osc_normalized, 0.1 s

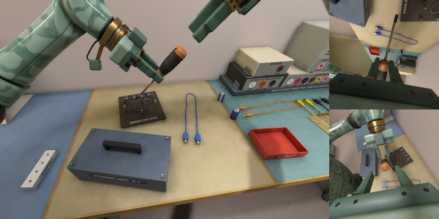R 544 -70 1172, 0 66 -75, 100 0 0, 60. L 546 17 1064, -1 -71 -70, 100 -1 0, 26. Base. Head 0 43. Camera 205 0 1255, 73 0 -68, 0 -100 0

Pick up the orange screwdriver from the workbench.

[0.000, 0.000, 0.000, 0.000, 0.000, 0.000, -0.09, 0.000, 0.000, 0.000, 0.000, 0.000, 0.000, 1.00, -0.051, -0.023, 0.083, 0.000, 0.000]
